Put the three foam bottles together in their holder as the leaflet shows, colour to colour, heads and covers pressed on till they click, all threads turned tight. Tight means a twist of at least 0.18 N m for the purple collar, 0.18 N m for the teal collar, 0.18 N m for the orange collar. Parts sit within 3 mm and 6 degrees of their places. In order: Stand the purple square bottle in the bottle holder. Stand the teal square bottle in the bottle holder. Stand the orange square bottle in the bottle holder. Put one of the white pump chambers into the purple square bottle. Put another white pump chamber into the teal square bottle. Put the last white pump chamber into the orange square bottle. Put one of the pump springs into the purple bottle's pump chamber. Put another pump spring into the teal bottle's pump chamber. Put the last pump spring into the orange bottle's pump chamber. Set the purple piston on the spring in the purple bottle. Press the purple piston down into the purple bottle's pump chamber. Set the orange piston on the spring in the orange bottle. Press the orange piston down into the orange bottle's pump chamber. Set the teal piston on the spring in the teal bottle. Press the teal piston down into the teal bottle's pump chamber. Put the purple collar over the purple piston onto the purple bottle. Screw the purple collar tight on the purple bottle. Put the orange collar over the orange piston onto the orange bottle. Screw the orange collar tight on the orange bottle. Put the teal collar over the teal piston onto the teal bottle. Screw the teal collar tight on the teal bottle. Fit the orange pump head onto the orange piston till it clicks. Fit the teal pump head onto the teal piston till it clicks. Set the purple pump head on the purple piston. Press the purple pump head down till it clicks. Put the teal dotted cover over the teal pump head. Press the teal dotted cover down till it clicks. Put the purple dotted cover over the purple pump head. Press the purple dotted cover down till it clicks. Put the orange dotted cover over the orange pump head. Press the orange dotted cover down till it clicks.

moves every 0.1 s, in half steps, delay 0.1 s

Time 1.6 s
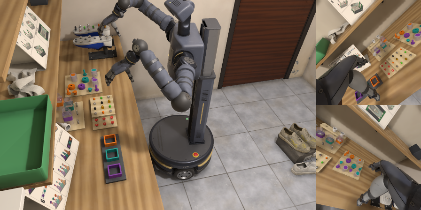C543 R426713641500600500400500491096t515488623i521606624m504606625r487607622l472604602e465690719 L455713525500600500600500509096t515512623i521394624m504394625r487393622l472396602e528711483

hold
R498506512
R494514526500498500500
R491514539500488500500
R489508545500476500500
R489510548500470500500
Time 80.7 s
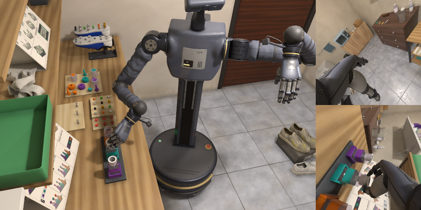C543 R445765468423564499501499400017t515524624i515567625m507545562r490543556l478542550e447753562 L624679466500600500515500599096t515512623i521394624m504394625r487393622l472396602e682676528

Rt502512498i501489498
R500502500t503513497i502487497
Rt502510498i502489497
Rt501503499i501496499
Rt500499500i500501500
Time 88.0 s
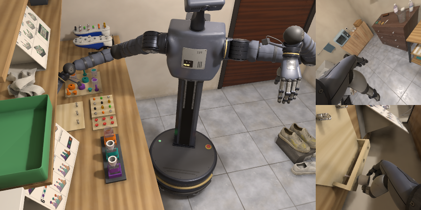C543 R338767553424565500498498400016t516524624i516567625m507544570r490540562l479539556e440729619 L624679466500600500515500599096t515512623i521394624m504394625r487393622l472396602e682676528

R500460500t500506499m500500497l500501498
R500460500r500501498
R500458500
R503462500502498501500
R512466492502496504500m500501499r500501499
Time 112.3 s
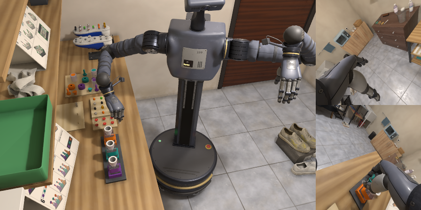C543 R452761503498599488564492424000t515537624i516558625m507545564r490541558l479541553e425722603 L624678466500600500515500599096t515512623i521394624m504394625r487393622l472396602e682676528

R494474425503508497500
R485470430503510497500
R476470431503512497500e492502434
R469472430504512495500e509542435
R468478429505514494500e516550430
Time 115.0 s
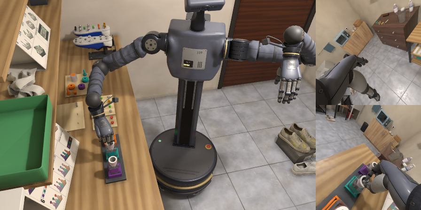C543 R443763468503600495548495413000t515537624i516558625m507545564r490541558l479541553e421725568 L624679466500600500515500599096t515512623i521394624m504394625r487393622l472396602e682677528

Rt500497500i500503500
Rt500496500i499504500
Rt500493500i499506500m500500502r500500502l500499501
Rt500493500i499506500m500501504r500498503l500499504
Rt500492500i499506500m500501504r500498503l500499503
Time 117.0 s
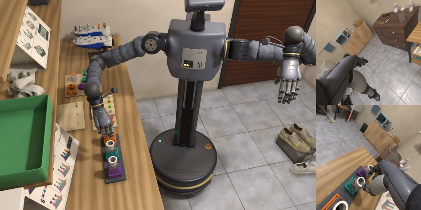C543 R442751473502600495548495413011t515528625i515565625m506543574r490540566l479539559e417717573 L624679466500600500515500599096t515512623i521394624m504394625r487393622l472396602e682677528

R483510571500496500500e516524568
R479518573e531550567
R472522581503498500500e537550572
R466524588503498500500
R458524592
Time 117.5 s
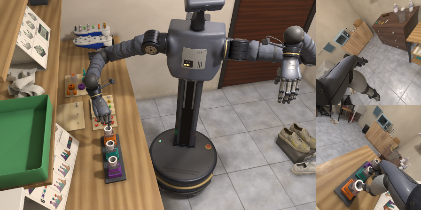C543 R437754494503600494551494414011t516528625i515565625m506543574r490540566l479539559e422721593 L624679466500600500515500599096t515512623i521394624m504394625r487393622l472396602e682677528

R455524590502496501500
R450524586
R447524583503496500500
R442524582
R439522580501496498500
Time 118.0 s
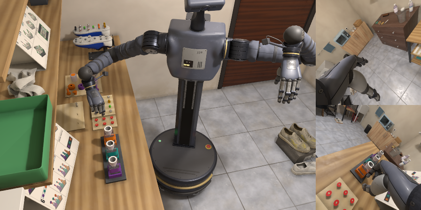C543 R424760518503600494553494415011t516528625i515565625m506543574r490540566l479539559e434730611 L624679466500600500515500599096t515512623i521394624m504394625r487393622l472396602e682677528

R438520578
R435518576
R433518572502498501500
R430516569502496501500e495484509
R427516567e487480503
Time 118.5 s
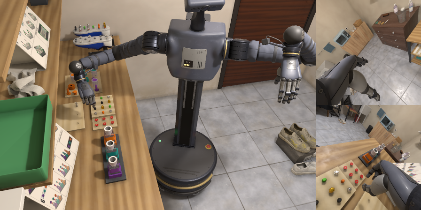C543 R407765539503600494555494417011t516528625i515565625m506543574r490540566l479539559e440730618 L624679466500600500515500599096t515512623i521394624m504394625r487393622l472396602e682677528

R425516565503498500500e483480496
R425518563502498501500e478480489
R423520558500496500500
R428526552
R437532544502498501500
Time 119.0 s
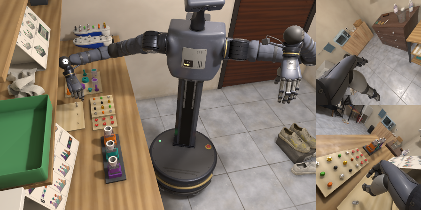C543 R386770557504600495557493418011t516528625i515565625m506543574r490540566l479539559e435725616 L624678466500600500515500599096t515512623i521394624m504394625r487393622l472396602e682676528

R459534528
R479530513
R493516505
R500504500
hold
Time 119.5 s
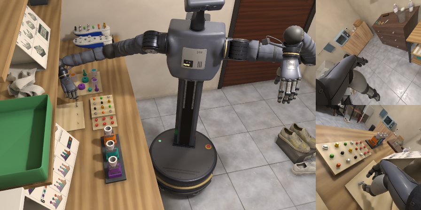C543 R376777564504600495558494419011t516528625i515565625m506543574r490540566l479539559e430723610 L624679466500600500515500599096t515512623i521394624m504394625r487393622l472396602e682676528

R500500500
R500502500
R498512499
R498522496
R498528496
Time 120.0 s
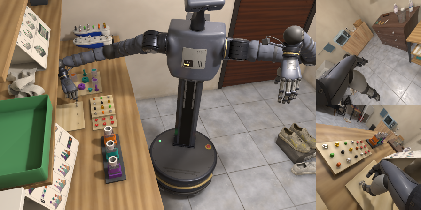C543 R376779564503600495558494419011t516528625i515565625m506543574r490540566l479539559e430723610 L624679466500600500515500599096t515512623i521394624m504394625r487393622l472396602e682676528

R498530499
R500526500
R500518500
hold
R500502500
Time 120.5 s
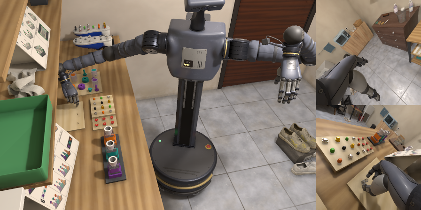C543 R376786564503600495558494419011t516528625i515565625m506543574r490540566l479539559e430725607 L624679466500600500515500599096t515512623i521394624m504394625r487393622l472396602e682676528

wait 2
Rt500506500i500496500
hold
Rt499506500i500496500
Rt499505500i500496500
Rt499505500i500496500
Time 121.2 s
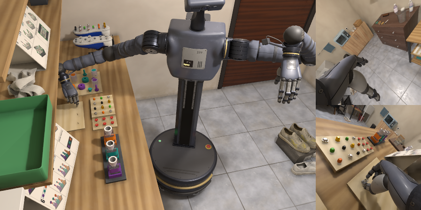C543 R376786563503600495558494419004t515534625i516562625m506543574r490540566l479539559e430726607 L624679466500600500515500599096t515512623i521394624m504394625r487393622l472396602e682676528

Rt500505500i500495500
Rt500501500i500499500
Rt501505498i501495498m500500499r500500499l500500499
R500496500t501508497i501493497m500500497r500500497l500500497
R500484500
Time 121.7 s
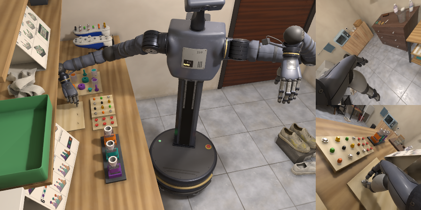C543 R376786563503600495558494419000t515537625i516559626m506543574r490540566l479539559e430726607 L624679466500600500515500599096t515512623i521394624m504394625r487393622l472396602e682676528

R500470500t501509497i501493498m500500497r500500497
R504460498m500500497r500500497l501501498
R514456493t501508498m500500497l501501498
R538454479i501492498m500500497r500500497l500501498e519496537
R562456466500502500500e531508544
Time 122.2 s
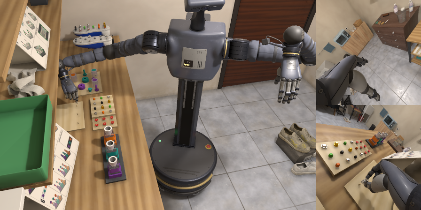C543 R377777563503600495558494419000t515538624i516559625m506544569r491540561l479540555e430724611 L624679466500600500515500599096t515512623i521394624m504394625r487393622l472396602e682676528

R580466457m500500497r499501498l500500498e538518539
R586474449500504500500
R587478442
R584480439498502499500m500501498r500501499l500501499
R581480437498504499500
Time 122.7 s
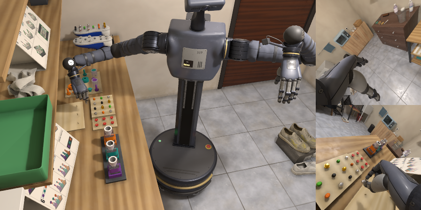C543 R396769552502600496556495417000t515538625i516559626m506544566r490541559l479540553e440728620 L624678466500600500515500599096t515512623i521394624m504394625r487393622l472396602e682676528

R577478432
R573476428498502499500
R570476425498504499500
R564474423e476496475
R559472419498504499500
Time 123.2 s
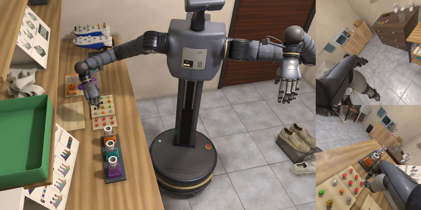C543 R419762531502600496553495416000t515538625i516559626m506545565r490541558l478541552e440731618 L624679466500600500515500599096t515512623i521394624m504394625r487393622l472396602e682677528

R553470417498504499500
R547468412498504499500
R540468408500504500500
R530470408500504500500
R521480411498504499500
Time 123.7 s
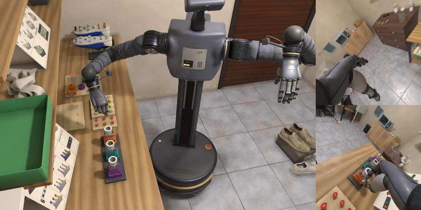C543 R433754507503600496550495414000t515538625i516559626m506545565r490541558l478541552e428726604 L624678466500600500515500599096t515512623i521394624m504394625r487393622l472396602e682677528

R514494423e460454441
R505512450497502500500
R499524476
R498518493
hold
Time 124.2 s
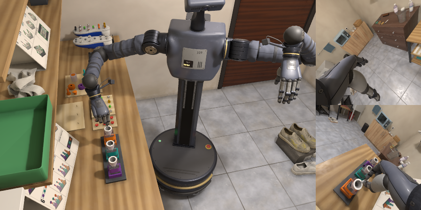C543 R436754490502600495549495413000t515538625i516559626m506545565r490541558l478541552e419717591 L624679466500600500515500599096t515512623i521394624m504394625r487393622l472396602e682677528

hold
hold
R502508510
R503514518
R503520515
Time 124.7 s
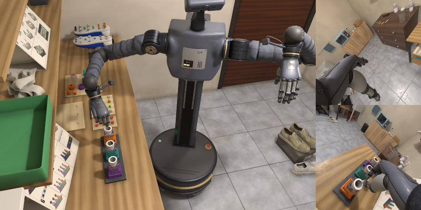C543 R436755491503600495548494413000t515538625i516559626m506545565r490541558l478541552e420718592 L624679466500600500515500599096t515512623i521394624m504394625r487393622l472396602e682676528

R501526506
R500532500
R498530499
R500518500
hold
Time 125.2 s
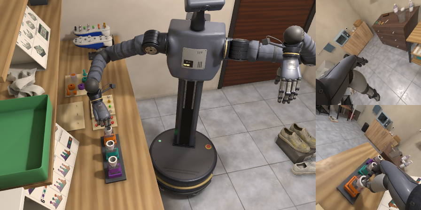C543 R437762493503600495549494413000t515538625i516559626m506545565r490541558l478541552e422721594 L624679466500600500515500599096t515512623i521394624m504394625r487393622l472396602e682677528

hold
hold
Rt501506498i501494498r500501499
Rt500502499i500498499r500501500
Rt500499500i500501500r500499500
Rt500498500i500502500r500499500
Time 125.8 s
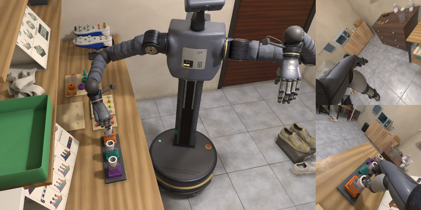C543 R437763493503600495548494413000t515538624i516559625m506545565r490542558l478541552e422722594 L624679466500600500515500599096t515512623i521394624m504394625r487393622l472396602e682676528

Rt500496500i499503500
Rt500495500i499505500
Rt500490500i499507500m500500502r500500502l500499503
Rt500490500i499507500m500499506r500501504l500499504
Rt501490501i500506500m500499505r500499506l500499503
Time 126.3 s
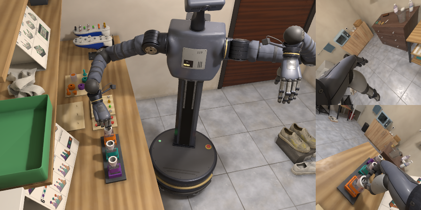C543 R437763493503600495549494413004t515535624i515563625m506545565r490541558l478541553e422722594 L624679466500600500515500599096t515512623i521394624m504394625r487393622l472396602e682676528

Rt501492501i500500501m500501504
R498500499i500497500m500500502r500498503l500500502
R498486499m500500502r500500502
R499470502m500500502r500500502
R500462503t500501501m500500502l500500502
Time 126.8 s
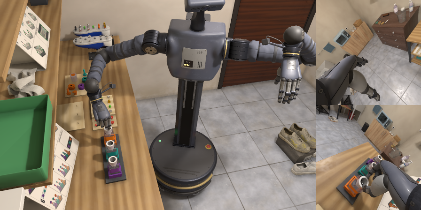C543 R437761493502600495549494413015t515525624i515565625m507544571r490540565l478540557e422721594 L624679466500600500515500599096t515512623i521394624m504394625r487393622l472396602e682677528

R500464500t500504500l501499502
R501478498
R501492498m500499501
Rt499502500
Rm500500501
R500498500t500496500i500505500
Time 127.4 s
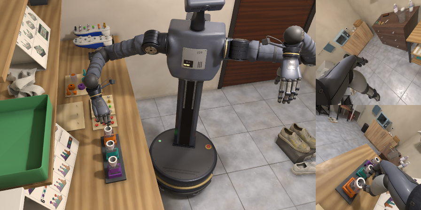C543 R437755493503600495549494413010t515529625i515565625m507543574r490540566l479539559e421719593 L624679466500600500515500599096t515512623i521394624m504394625r487393622l472396602e682676528

R500484497t500493500i500506500
R502474491
R505480475503496500500i500503500
R506492461503492500500
R507498451502492501500e475452451
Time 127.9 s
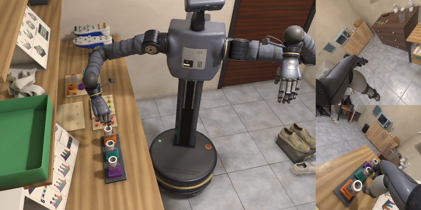C543 R438751489503600496550495414020t515522625i515571625m507544574r490540566l479539559e418716590 L624678466500600500515500599096t515512623i521394624m504394625r487393622l472396602e682676528

R506500448502492501500
R504502449500492500500
R505506453500492500500
R508512460500494500500
R506520474499496502500
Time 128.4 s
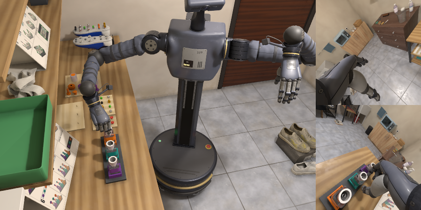C543 R439752476502600498557497418020t515522625i515571625m507544574r490540566l479539559e416713575 L624679466500600500515500599096t515512623i521394624m504394625r487393622l472396602e682676528

R503524490
R501516498
R499504502500500500500
R500500500
hold
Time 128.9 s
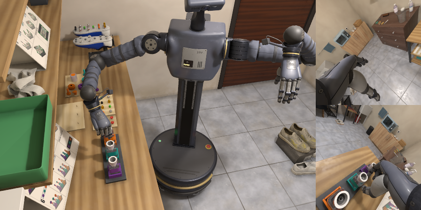C543 R439756473502600497558497419020t515522625i515571625m507544574r490540566l479539559e418717571 L624678466500600500515500599096t515512623i521394624m504394625r487393622l472396602e682676528

R500504500
R499514504
R498524506
R496526505
R496524505
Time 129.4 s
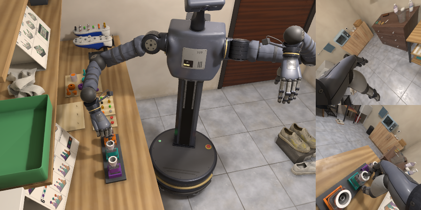C543 R439759474502600497558497419020t515522625i515571625m507544574r490540566l479539559e418718572 L624679466500600500515500599096t515512623i521394624m504394625r487393622l472396602e682676528

R497518503
R500512500
R500510500
R500510500
hold
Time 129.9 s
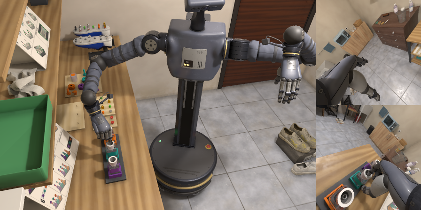C543 R439764474502600497558497419020t515522625i515571625m507544574r490540566l479539559e418720572 L624679466500600500515500599096t515512623i521394624m504394625r487393622l472396602e682676528

R500502500
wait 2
R501500498
R504500495
R502500494
R502500494
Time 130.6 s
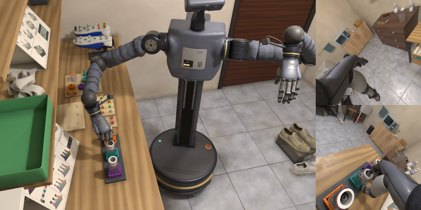C543 R439764474502600497558497419020t515522625i515571625m507544574r490540566l479539559e419720572 L624679466500600500515500599096t515512623i521394624m504394625r487393622l472396602e682676528

R502500494
R502498494
R502498494
R502500494
R504500493
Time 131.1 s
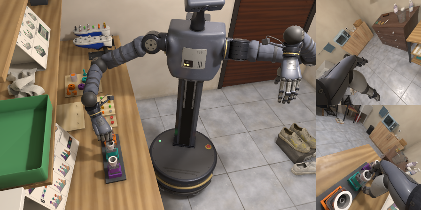C543 R440764472502600497558497419020t515522625i515571625m507544574r490540566l479539559e419721570 L624679466500600500515500599096t515512623i521394624m504394625r487393622l472396602e682676528

R504498493
R503492497
R501484498
R499476504
R498472509
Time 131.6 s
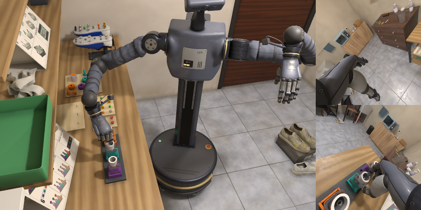C543 R440762471502600497558497419020t515522625i515571625m507544574r490540566l479539559e420722569 L624679466500600500515500599096t515512623i521394624m504394625r487393622l472396602e682676528

R495470512
R495472512
R498484509
hold
hold
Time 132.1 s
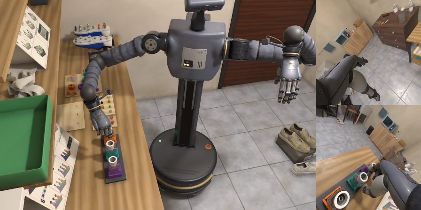C543 R440756474502600497558497419020t515522625i515571625m507544574r490540566l479539559e418717571 L624679466500600500515500599096t515512623i521394624m504394625r487393622l472396602e682676528

hold
R492484504502504494500t500503500i500499500
R481472513502508488500t501507499i501495499m500500499r500501499l500500499
R468474533502516481500t500504500i500497500m499500500r500501500l500500501
R461484548502524478500t500503500i500498500l501500500e489466564
R461492553501524483500t500506499i500495499m500500498r500500498l500500498e502494567
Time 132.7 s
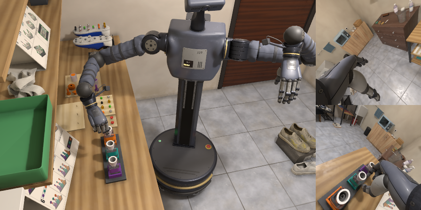C543 R436752477510599498552493415014t515527624i516568625m506544574r490541565l479539559e416713575 L624679466500600500515500599096t515512623i521394624m504394625r487393622l472396602e682676528

R465496554500524487500t500501500i500499500m500500501r500499500l500500499e517526564
R466500557499524489500t500504499i500496499m500500499r500500499l500500499
R461500572499528492500t499496501i499501501m500500502r500500502l500500502
R456500585499534494500m500500501l500500501
R455500595500538497500t500496501l500500501
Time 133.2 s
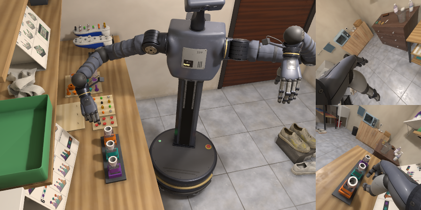C543 R426750493522597493528487405009t515530624i516565625m506544573r490540565l479539559e422720595 L624679466500600500515500599096t515512623i521394624m504394625r487393622l472396602e682676528

R457502599500538500500t500499500
R461502600500536503500
R463504599502536504500
R465506598502536504500
R468508598502536504500
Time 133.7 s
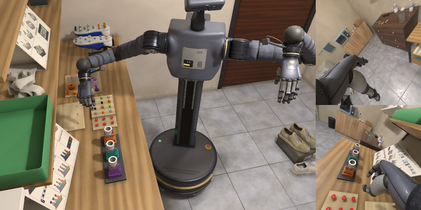C543 R415750520518597485493486401013t515527625i515567626m506543574r490540566l479539560e440731617 L624679466500600500515500599096t515512623i521394624m504394625r487393622l472396602e682676528

R471508598503536505500
R472510596505536507500
R474512595503536505500
R476514595505536504500e574518527
R480516593506536505500e574526514
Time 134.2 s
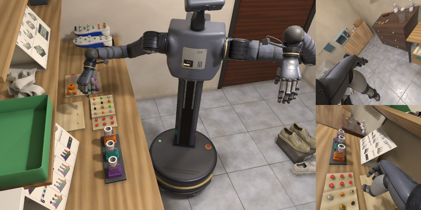C543 R407752544508598482463486408013t515527624i515567626m506543574r490540566l479539560e462735632 L624678466500600500515500599096t515512623i521394624m504394625r487393622l472396602e682676528

R482520591507536504500e569520513
R485524591506536502500
R487526588507536504500
R490528588507536504500
R493530587507536501500
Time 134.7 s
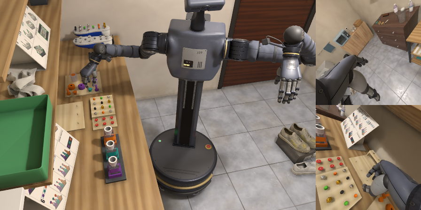C543 R401758572498599487432489428013t515527624i515567626m506543574r490540566l479539560e481739636 L624679466500600500515500599096t515512623i521394624m504394625r487393622l472396602e682677528

R496534587507536501500
R495536584507536501500
R498542581508536499500
R500544572508532499500
R501538552506522499500
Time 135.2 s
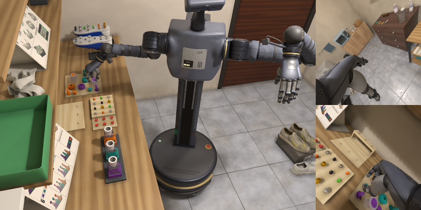C543 R400768597495600495411493455013t515527624i515567626m506543574r490540566l479539560e496741636 L624679466500600500515500599096t515512623i521394624m504394625r487393622l472396602e682677528

R500530531503512500500e517500498
R500516513503506500500e509496502
R500506503e503496503
R500500500500500500500
hold
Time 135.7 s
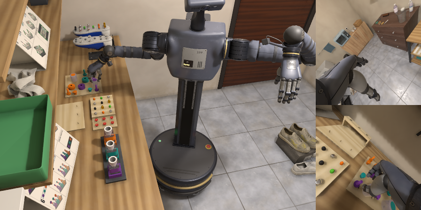C543 R400775605495600498406494465013t515527624i515567626m506543574r490540566l479539560e501741635 L624678466500600500515500599096t515512623i521394624m504394625r487393622l472396602e682676528

hold
R501512496e502494507
R501524493e501484514
R501532496e501482514
R501534498e503492505
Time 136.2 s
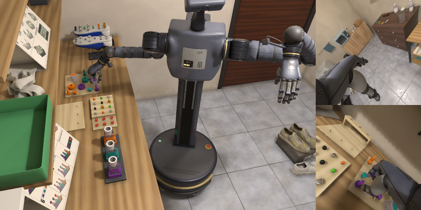C543 R400777604495600498406494465013t515527624i515567626m506543574r490540566l479539560e501739637 L624679466500600500515500599096t515512623i521394624m504394625r487393622l472396602e682677528

R501530498e503498503
R501522498e500496503
R500510500e500496503
hold
hold
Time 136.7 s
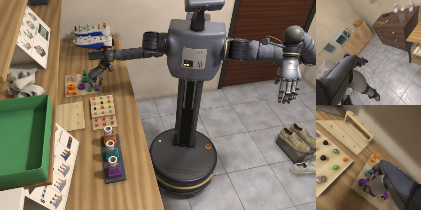C543 R401784604495600498406494465013t515527624i515567626m506543574r490540566l479539560e501737638 L624678466500600500515500599096t515512623i521394624m504394625r487393622l472396602e682676528

R500500500t500505500i500495500
Rt500506500i500494500
Ri500494500
Rt500505500i501494500
Rt500505500i501494500
Rt500505500i501494500
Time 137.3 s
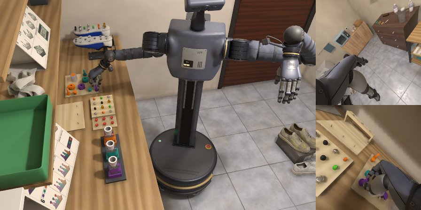C543 R401784604495600498406494465004t515533625i515560626m506544574r490540566l479539560e501738638 L624679466500600500515500599096t515512623i521394624m504394625r487393622l472396602e682676528

Rt500502499i500496499
Rt501507497i501491496m500500498r500500498l500500499
Rt501513495i502487494m500500497r500500497l501500497
Rt502516495i503486495m500500497
R500498500t502515495i502487495m500500497r500500497
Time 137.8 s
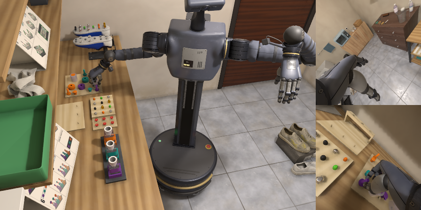C543 R401784604495600498406494465001t515535624i516557625m506544573r490540565l479539558e501738638 L624679466500600500515500599096t515512623i521394624m504394625r487393622l472396602e682677528

R500484500m500500497r500500497l500500497
R498466499m500500497
R496446486497500500500m500500497r499500497e488496505
R491434470492502501500m500500497r499500497l500501498e480514489
R486436444487502500500e468524482
